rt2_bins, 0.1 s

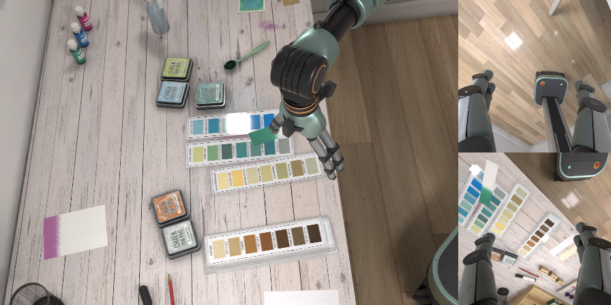R 418 -440 221, 0 0 -100, 0 100 0, 126, tips 0 -75 146, 12 74 147, -12 74 147. L 546 237 220, 0 0 -100, 0 -100 0, 126, tips 0 75 145, 12 -74 147, -12 -74 147. Camera 850 -48 1193, -29 -44 -85, -67 73 -14

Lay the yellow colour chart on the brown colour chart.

0 128 126 123 126 125 133 1 128 132 128 128 124 128 128 124 128 128 128 128 128 128 128 0 128 128 128 128 128 128 128 128 128
